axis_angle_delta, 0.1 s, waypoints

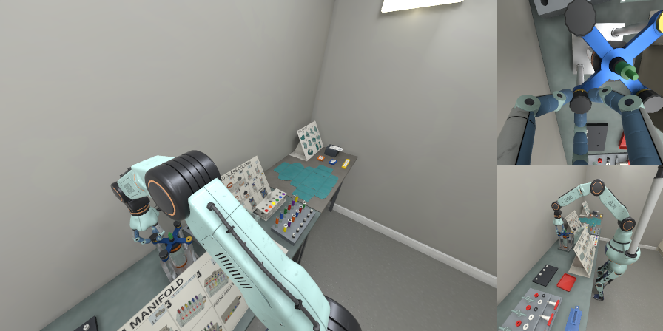R 587 91 211, 0 0 -100, -83 55 0, 24, tips 0 -20 146, 18 10 146, -17 10 146. Base. Camera 30 143 804, 57 -63 -53, -74 -67 0

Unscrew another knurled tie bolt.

rotation: 0.00 0.00 1.00 25.5; gripper: 0.9; thumb: 0.0 1.0 -0.4; index: -1.1 -0.8 -0.6; middle: 1.1 -0.7 -0.6
base: -0.1 0.0 0.0
